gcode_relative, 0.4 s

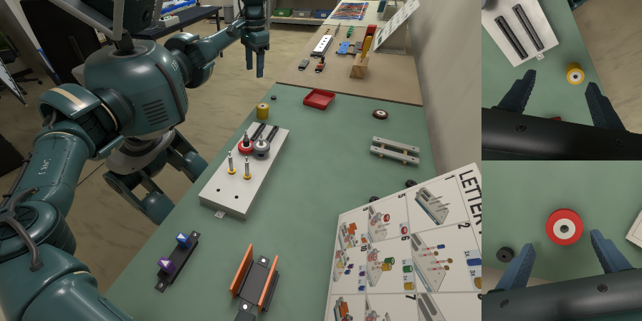R 576 -461 63, -1 0 -100, 86 51 -1, 74. L 285 264 244, 0 0 -100, -77 64 0, 67. Base. Camera 585 -420 542, -34 63 -70, 90 44 -5

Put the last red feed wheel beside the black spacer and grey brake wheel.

T1 G91 G1 X2.4 Y6.0 Z-28.8 A-0.3 B-0.3 C0.0 S73.2
